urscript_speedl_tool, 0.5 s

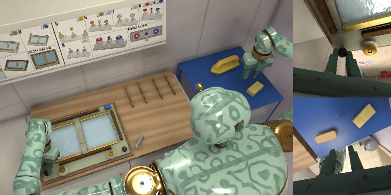R 452 878 764, 0 100 0, 99 0 11, 28. L -382 1031 395, -6 93 -36, 99 0 -16, 19. Base. Camera 1938, 1 81 59, 100 -1 0

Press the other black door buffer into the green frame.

speedl(in_tool([0.000, 0.000, 0.000, 0.00, 0.00, 0.00]), a=5) # right
rq_move(189) # right
speedl(in_tool([0.003, -0.002, 0.010, 0.01, -0.01, 0.00]), a=5) # left
rq_move(255) # left
set_base([0.000, 0.000, 0.000])
